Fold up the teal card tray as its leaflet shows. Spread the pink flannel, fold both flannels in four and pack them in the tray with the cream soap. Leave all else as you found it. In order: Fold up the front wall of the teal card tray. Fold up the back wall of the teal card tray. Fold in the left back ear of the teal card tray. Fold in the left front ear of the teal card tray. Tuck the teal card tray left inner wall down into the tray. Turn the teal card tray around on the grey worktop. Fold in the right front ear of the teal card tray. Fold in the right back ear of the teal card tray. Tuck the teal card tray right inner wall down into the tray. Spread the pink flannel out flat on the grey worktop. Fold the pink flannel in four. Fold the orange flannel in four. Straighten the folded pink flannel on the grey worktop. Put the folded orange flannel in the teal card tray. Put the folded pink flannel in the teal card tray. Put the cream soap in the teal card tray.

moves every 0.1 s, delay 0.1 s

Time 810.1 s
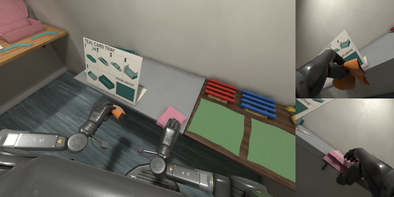C553 R530659321531565570526424559071t515504624i521590626m504590625r487591621l473591608e580626247 L454633333524571566476571434004t514465625i521446627m503446627r487452622l472451610e372573273 E514552

R504499507r500496500l500497501
R503498503t500509500i500496500m500498500r500494500l500496500
Rt500503500i500498500r500498500l500498500
R501498498t500503500i500496500m500495500r500498500l500499500
R500498498t500503500i500496500m500495500r500496500l500498500
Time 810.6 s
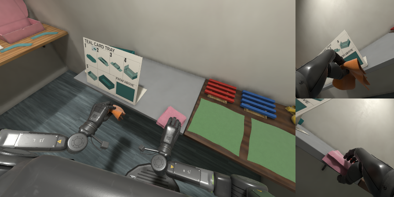C553 R531658322531565570526424559063t515509624i521587626m504588625r487586622l473587609e581626247 L454633333524571566476571434004t514465625i521446627m503446627r487452622l472451610e372573273 E514552

R500498498m500495500r500496500
R500498499t500505500i500495500m500495500r500495500l500496500
R500498499i500495500m500495500l500497500
R500498498t500504500i500495500m500495500r500495500l500496500
R500498498t501500500i500499500m500499500r500496500l499496500
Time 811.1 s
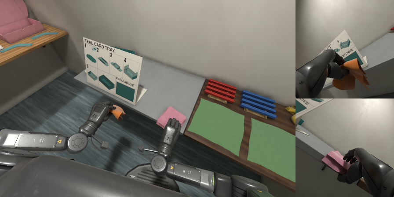C553 R530658322531565570526424559051t515514624i521580626m504580625r487580622l473582609e581626247 L454633333524571566476571434004t514465625i521446627m503446627r487452622l472451610e372573273 E514552

R500498498t501514498i500493499m500496499r500495500l499495500
Rt502527494i500486497m500493498r500496500l500495500
R500499498t503535490i500481496m500489498r500496500l500496500
R500498498t502528490i500483496m500489498r500494500l500495500
R500498498t501517494i499487498m500491499r500492500l500493500
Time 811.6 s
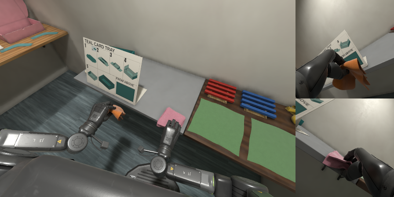C553 R530657321531565570526424559018t517536620i521568623m504572624r487574622l473576609e581626247 L454633333524571566476571434004t514465625i521446627m503446627r487452622l472451610e372573273 E514552

R501498500t500507499i499491499m500493500r500492500l500492500
R500499499t500507498i499489498m500493499r500494500l500493500
R500499498500500500500t501511496i500487497m500492499r500494500l500494500
R500499498t500509497i500488497r500495500l500495500
R500498498r500495500
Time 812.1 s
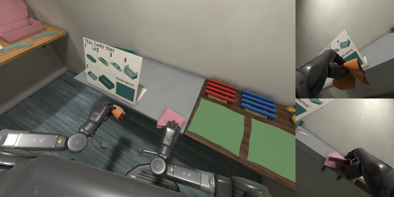C553 R529656320531564570526423559007t517543620i521564625m504564624r487564622l472565609e581626246 L454633333524571566476571434004t514465625i521446627m503446627r487452622l472451610e372573273 E514552

Rt501515493i500485495m500492497l500498500
R500499498t501515494r500497499l500498500
R500499498t500507498i500489497m500495498r500497499
R500498498t499502500i499492498m500496499
R500498499t499503500i499491498l500499500
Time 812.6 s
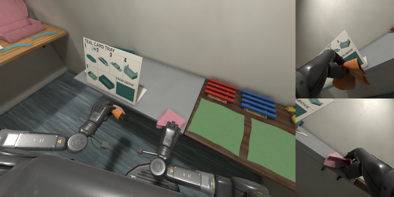C553 R529655318531564570526423559006t518542620i521564625m504563625r487561622l472561609e581626246 L454633333524571566476571434004t514465625i521446627m503446627r487452622l472451610e372573273 E514552

R501498500t499504499r501498500
R501498500i500491498m500495499r501498500l500499500
R501498500t499506498r500497500l500499500e501498504
R501498500i500491497l500499500
Rt499507498i500491497l500499500
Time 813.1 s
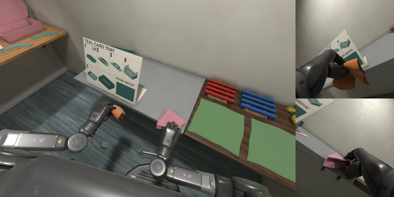C553 R529655318531564570526424559007t517541621i521563626m504562625r488559622l473560609e581626246 L454633333524571566476571434004t514465625i521446627m503446627r487452622l472451610e372573273 E514552

R501499501m501495498l500499500
hold
Ri499491497l500499500
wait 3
R501498501
R501495501
R502492501
R503490501
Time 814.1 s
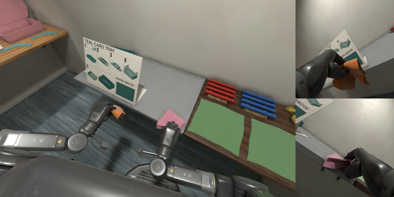C553 R529654318531564570526424559006t517540622i521563625m504561625r487557622l473558609e582626247 L454633333524571566476571434004t514465625i521446627m503446627r487452622l472451610e372573273 E514552

R503489502i500490497r500499500
R503488503
R503489504499500501500
R503489504498500501500
R503489504497500501500
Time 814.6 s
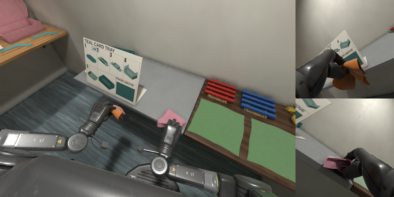C553 R530649319531565570526424559006t517540622i521562625m504561625r487557622l473558609e583625247 L454633333524571566476571434004t514465625i521446627m503446627r487452622l472451610e372573273 E514552

R504489504498500501500
R503491504498500501500t500508497
R503494503
R502496502
hold
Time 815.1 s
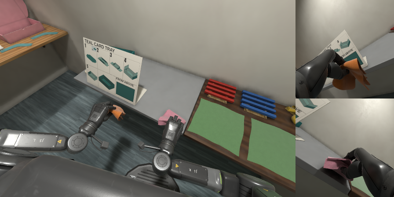C553 R531644321530568567527427562006t517540622i521562625m504561625r487557622l473558609e585624248 L454633333524571566476571434004t514465625i521446627m503446627r487452622l472451610e372573273 E514552

hold
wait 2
R502503502498500501500
R503506503495500502500
R504510505492500504500
R505512506490500505500e504497503
